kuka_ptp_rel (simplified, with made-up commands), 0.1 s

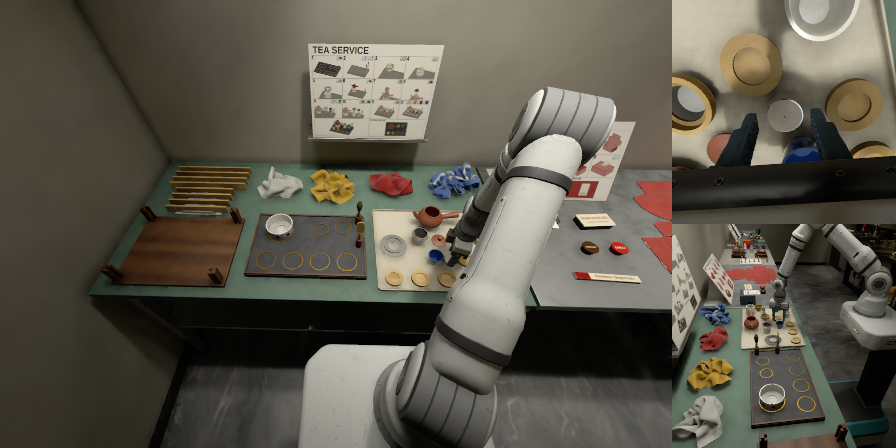R joints 27 48 112 0 21 -97, 494 -221 38, 0 0 -100, -94 34 0, 51. Torso joints 581. Base. Camera -1 152 806, 63 1 -78, 2 -100 0

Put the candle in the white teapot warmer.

PTP_REL {A1 0.00, A2 0.41, A3 -0.06, A4 0.00, A5 -0.36, A6 0.00}
